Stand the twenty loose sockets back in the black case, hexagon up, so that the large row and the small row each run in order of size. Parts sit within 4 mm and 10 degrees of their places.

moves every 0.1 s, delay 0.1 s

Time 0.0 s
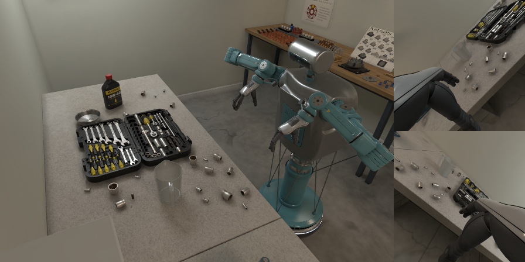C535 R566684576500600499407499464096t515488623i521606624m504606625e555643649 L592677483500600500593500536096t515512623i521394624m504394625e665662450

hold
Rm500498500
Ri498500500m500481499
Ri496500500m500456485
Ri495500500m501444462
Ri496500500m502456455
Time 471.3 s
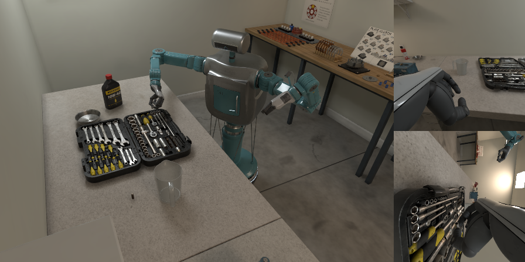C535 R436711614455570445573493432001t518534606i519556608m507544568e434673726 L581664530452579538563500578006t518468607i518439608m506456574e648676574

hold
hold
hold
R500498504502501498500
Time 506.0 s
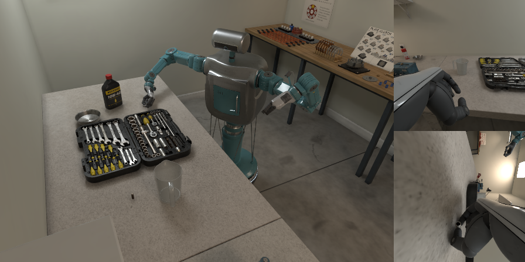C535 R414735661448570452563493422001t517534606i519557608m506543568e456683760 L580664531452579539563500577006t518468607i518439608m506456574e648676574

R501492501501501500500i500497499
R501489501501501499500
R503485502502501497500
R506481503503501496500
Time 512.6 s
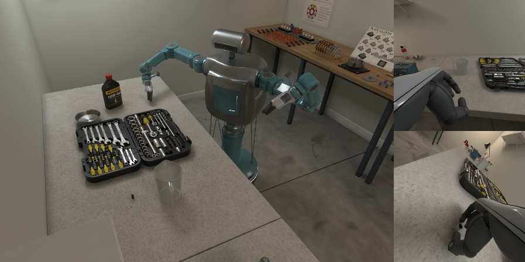C535 R421734681492600499518500402014t517526607i517567608m506543574e458674763 L580664531452579539563500577006t518468607i518439608m506456574e648676574

R501500500498500513500
R501499500498500510500
hold
hold
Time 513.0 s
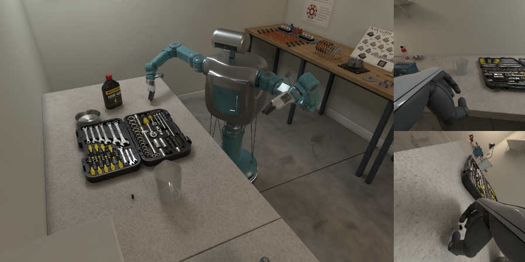C535 R421733682475597495518500402014t517526607i517567608m506543574e463673766 L580664531452579539563500577006t518468607i518439608m506456574e648676574

hold
R499501500
R498500499500500501500t501503500i500497500
R498500499t501505500i500495500
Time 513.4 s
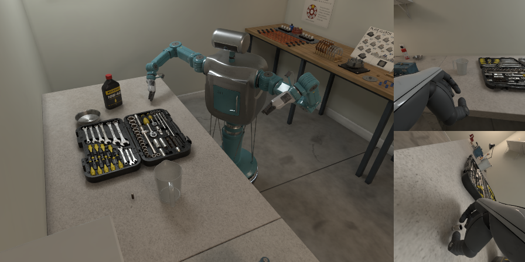C535 R421734682475597495518500402014t517526607i517567608m506543574e462673766 L580664531452579539563500577006t518468607i518439608m506456574e648676574

hold
Ri501495500
Rt500502500i501495500
Ri501495500
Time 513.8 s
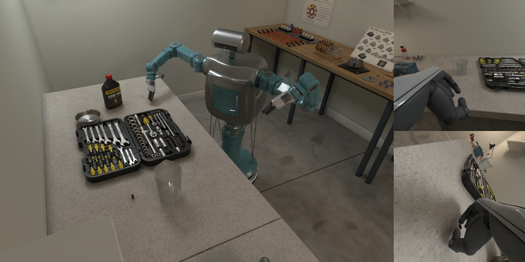C535 R420733681474597495518500402006t518531607i518562608m506543574e462673766 L580664531452579539563500577006t518468607i518439608m506456574e648676574

Rt500502500i500495500
Rt500503500i500495500
Rt500501500i500499500
Rt500501498i500498498
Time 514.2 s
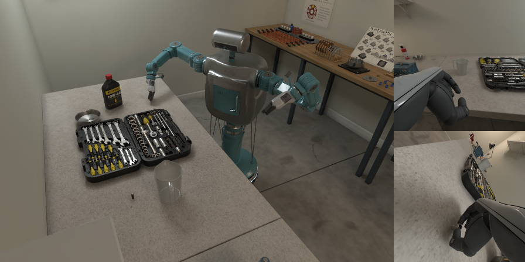C535 R420733681474597495518500402002t517533607i518557609m506543574e462673766 L580664531452579539563500577006t518468607i518439608m506456574e648676574

Rt501502498i501497498m500500497
hold
Rt501503499i501496499m500500497
Rt500503499m500500497
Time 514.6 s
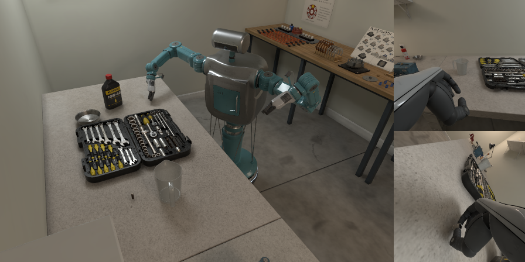C535 R420733681474597495518500402002t518533606i519557608m506543571e462673766 L580664531452579539563500577006t518468607i518439608m506456574e648676574

Rm500500497
Ri500496498m500500497
Rm500500497
R500498500
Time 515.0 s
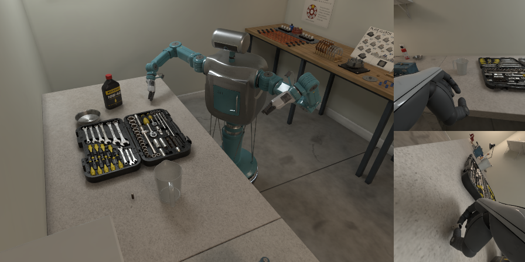C535 R420733681474597495518500402001t518534606i519557608m506543568e462673766 L580664531452579539563500577006t518468607i518439608m506456574e648676574

R501496499m500501498
R501494499
R500492498
R501490498500500499500
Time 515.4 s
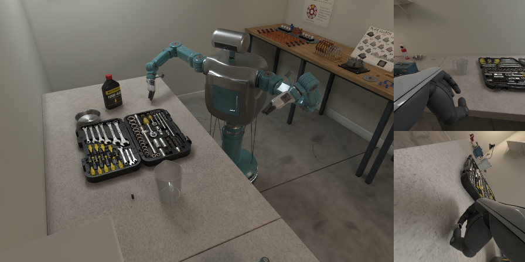C535 R420732681474597495518500402002t518534606i518557608m506544566e462672766 L580664531452579539563500577006t518468607i518439608m506456574e648676574

R502486494500500498500m500501499
R504481490500500498500
R508480480501500496500
R513481467501500493500
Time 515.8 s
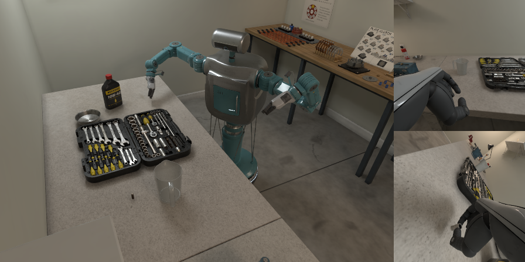C535 R422725678477597496518500402002t518534606i518557608m506545565e460672764 L580664531452579539563500577006t518468607i518439608m506456574e648676574

R516485456501500491500
R518489453500500490500
R519492452500500490500
R518493452500500490500
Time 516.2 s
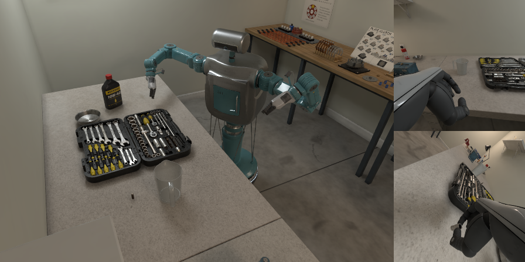C535 R429719660490599497518499402002t518534606i518557608m506545565e447674751 L580664531452579539563500577006t518468607i518439608m506456574e648676574

R518495452501500490500
R518496453500500490500
R517498457500501491500
R514503465500501493500
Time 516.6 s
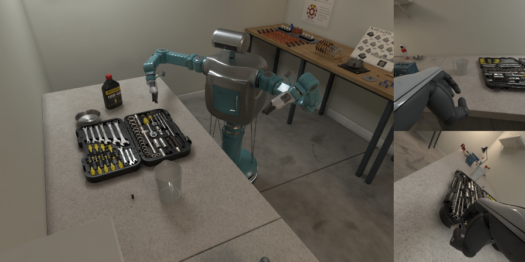C535 R438717640504600498517497402002t518534606i518557608m506545565e437678733 L580664531453579538563500577006t518468607i518439608m506456574e648676574

R510507475500500495500
R506510483500500496500
R504511489
R503510493499500499500
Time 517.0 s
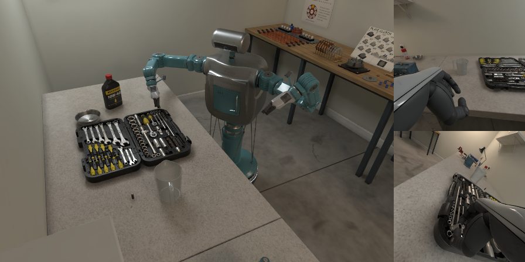C535 R442720630512599499516497401002t518534606i518557608m506545565e434680725 L580664531452579538563500577006t518468607i518439608m506456574e648676574

R502507496499500499500
hold
R500501499
hold
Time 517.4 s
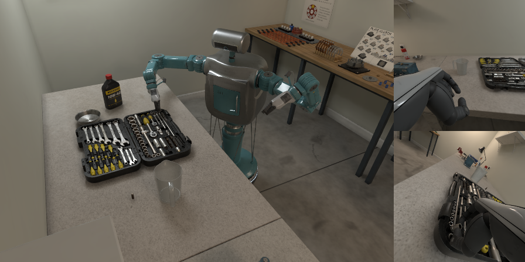C535 R443723629513599498516496401002t518534606i518557608m506545565e434681724 L580664531452579539563500577006t518468607i518439608m506456574e648676574

R500500500
hold
R501502500
R502504500
R502506500
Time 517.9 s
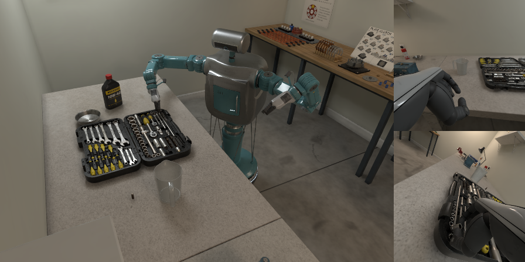C535 R443724629513599498516496401002t518534606i518557608m506545565e434681724 L580664531452579539563500577006t518468607i518439608m506456574e648676574

R502506501
R501505501
R500504500
R499503499
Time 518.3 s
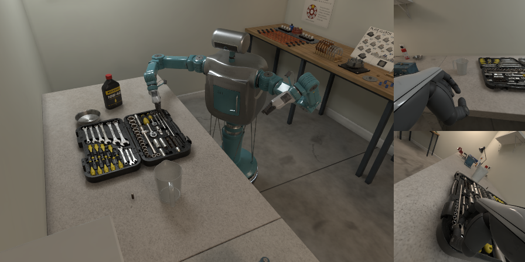C535 R443726629513599498516496401002t518534606i518557608m506545565e434681725 L580664531452579539563500577006t518468607i518439608m506456574e648676574

R499502499
R499501500
R499501500499500502500
R500501500499500504500
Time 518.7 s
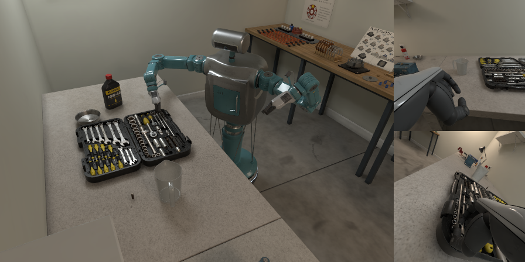C535 R443727629512599497517495401002t518534606i518557608m506545565e434682725 L580664531452579539563500577006t518468607i518439608m506456574e648676574

R501501501499500506500
R501500501498500509500
R501499500498500511500e501496505
R502500500498500512500
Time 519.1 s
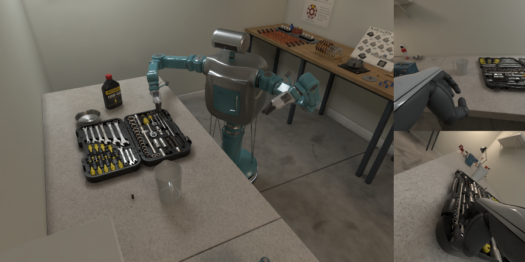C535 R443727629500600495517495402002t518534606i518557608m506545565e434681726 L580664531452579539563500577006t518468607i518439608m506456574e648676574

R503500500498500513500
R503500501498500513500
R503500501498500512500
R503500501499500510500
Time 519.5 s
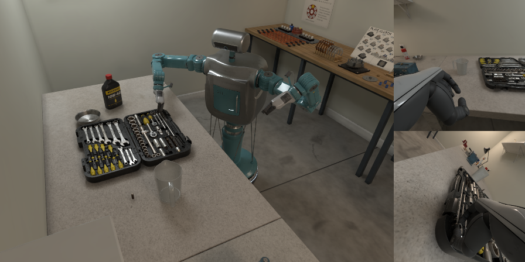C535 R443727629482598491518495402002t518534606i518557608m506545565e435680727 L580664531452579539563500577006t518468607i518439608m506456574e648676574

R503499500499500507500
hold
hold
hold
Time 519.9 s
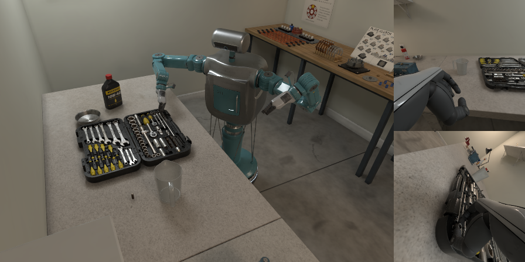C535 R444726629476597490518495402002t518534606i518557608m506545565e435680727 L580664531452579539563500577006t518468607i518439608m506456574e648676574

Rt499501500i500498499
Rt501500500i500499500
Rt500499500i500501500
Rt500498500i500502500
Rt500497499i500502499
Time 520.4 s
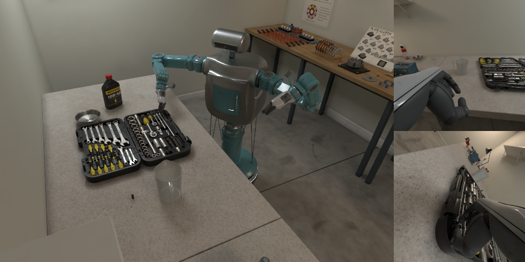C535 R444726629476597490518495402004t518533607i518558609m506545565e435680727 L580664531452579539563500577006t518468607i518439608m506456574e648676574

Rt500497500i500502500
Rt500499500i500503500m500500501
Rt500501500m500499505
Rt500502500m500500506
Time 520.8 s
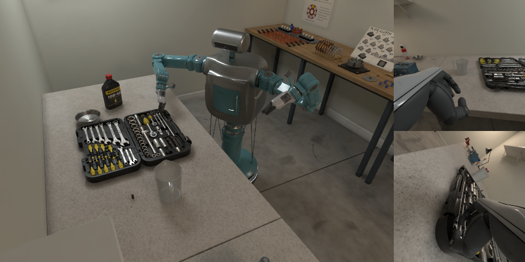C535 R444726629476597490518495402008t518530607i518561608m506545565e435680727 L580664531452579539563500577006t518468607i518439608m506456574e648676574

Rm500500506
Rm500499505
hold
Rm500500502
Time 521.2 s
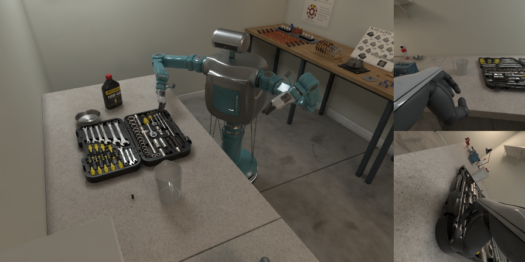C535 R444726629476597490518495402006t518532606i518562608m506544572e435680727 L580664531452579539563500577006t518468607i518439608m506456574e648676574

R500499500m500500501
R500491500
R499481500499501501500
R498471500498503503500
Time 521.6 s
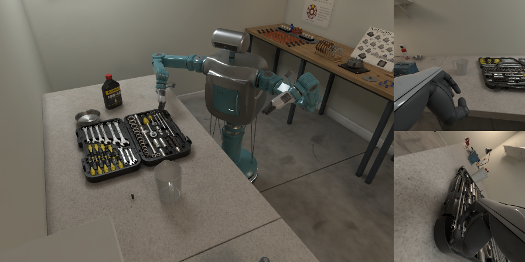C535 R444722629475596490518494402006t518532606i518562608m506544574e435680727 L580664531452579539563500577006t518468607i518439608m506456574e648676574

R496464498496505504500t499497500i499503500
R494461496494507507500t499492500i499508499
R492461495493509510500t498487501i498513499
R491465495493510512500t498485503i498516503
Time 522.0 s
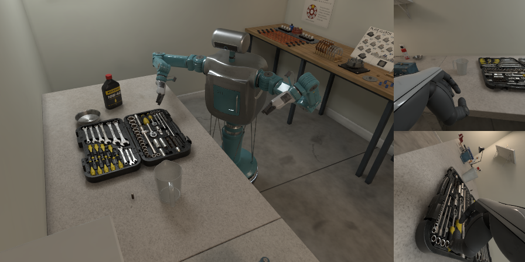C535 R441707627465592485509488401016t517525607i517569608m506544574e434677726 L580664531452579539563500577006t518468607i518439608m506456574e648676574

R491470495493510511500t497483511i498518512e498491491
R492475496494508510500t498487512i499511511e498493492
R494480497496506508500i499507508e498495492
R496486497497504506500t498496504i500502503
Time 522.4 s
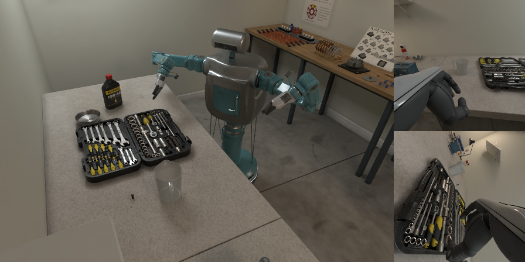C535 R437695626450585483499480402042t514508619i515586619m506544574e433675723 L580664531452579539563500577006t518468607i518439608m506456574e648676574

R497489497498503505500t499499501
R498494499t501499500
hold
hold
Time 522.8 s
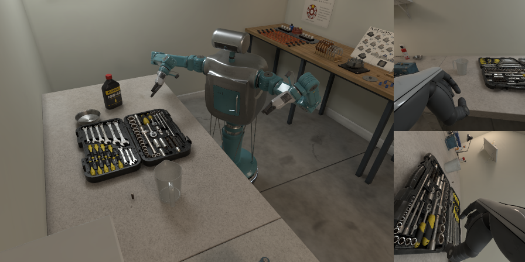C535 R436692625446583483498478402044t515507620i515587621m506544574e433674721 L580664531452579539563500577006t518468607i518439608m506456574e648676574

hold
hold
hold
hold
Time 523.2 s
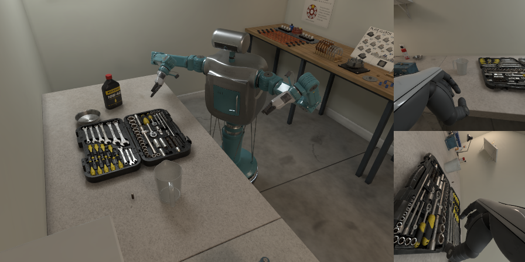C535 R436692625446583483498478402044t515506619i515587621m506544574e433674721 L580664531452579539563500577006t518468607i518439608m506456574e648676574

hold
hold
hold
hold
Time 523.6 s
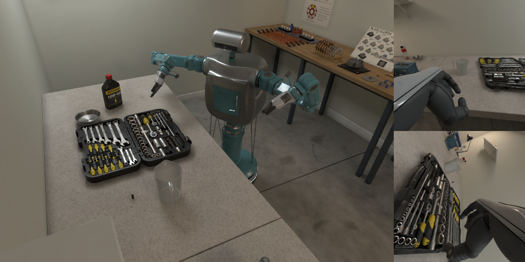C535 R436692625446583483498478402044t515506619i515587621m506544574e433674721 L580664531452579539563500577006t518468607i518439608m506456574e648676574

done
